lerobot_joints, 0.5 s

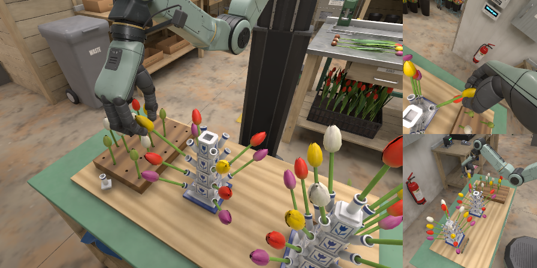R joints 19 41 83 10 -99 -6, 731 -164 1135, -18 12 -98, 98 -12 -19, 23, tips 20 36 148, 30 78 150, 8 78 149, -14 50 71. Torso joints 785. Camera 1029 113 1431, -68 -32 -66, -41 91 -2
{"j1.pos": 19.0, "j2.pos": 41.5, "j3.pos": 82.8, "j4.pos": 9.8, "j5.pos": -99.3, "j6.pos": -6.3, "grip.pos": 20, "thumb_x.pos": 20.0, "thumb_y.pos": 36.4, "thumb_z.pos": 148.1, "index_x.pos": 30.3, "index_y.pos": 78.3, "index_z.pos": 149.6, "middle_x.pos": 8.0, "middle_y.pos": 78.4, "middle_z.pos": 149.3, "ring_x.pos": -13.5, "ring_y.pos": 50.1, "ring_z.pos": 71.0, "t1.pos": 785.2}

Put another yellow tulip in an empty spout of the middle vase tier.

{"j1.pos": 18.7, "j2.pos": 38.9, "j3.pos": 84.6, "j4.pos": 9.6, "j5.pos": -98.4, "j6.pos": -6.0, "grip.pos": 7, "thumb_x.pos": 19.8, "thumb_y.pos": 38.9, "thumb_z.pos": 147.5, "index_x.pos": 30.2, "index_y.pos": 77.8, "index_z.pos": 149.6, "middle_x.pos": 8.0, "middle_y.pos": 76.5, "middle_z.pos": 148.7, "ring_x.pos": -13.5, "ring_y.pos": 50.1, "ring_z.pos": 70.9, "t1.pos": 785.2}
